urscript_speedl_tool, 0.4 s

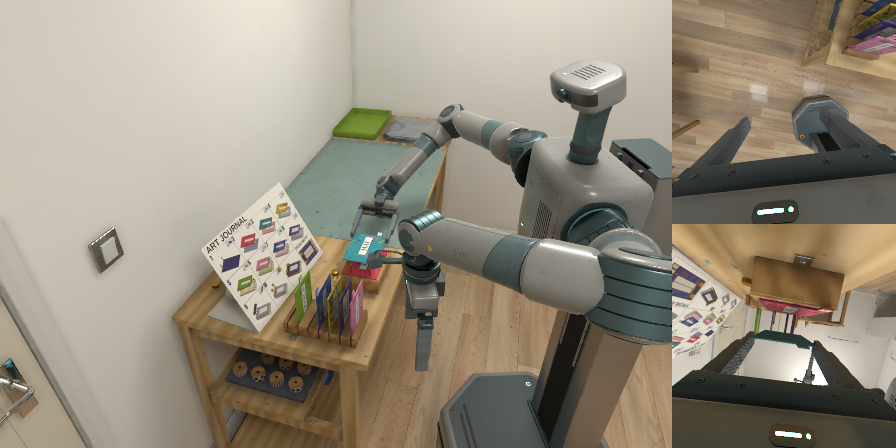R 75 892 1291, -31 20 -93, 95 2 -31, 107. L 132 724 678, 0 100 0, -1 0 100, 128. Base. Camera 1013, -2 55 84, 100 4 0

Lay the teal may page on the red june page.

speedl(in_tool([0.015, 0.002, 0.003, 0.01, -0.01, 0.01]), a=5) # right
rq_move(66) # right
speedl(in_tool([0.000, 0.000, 0.000, 0.00, 0.00, 0.00]), a=5) # left
rq_move(0) # left
set_base([0.000, 0.000, 0.000])
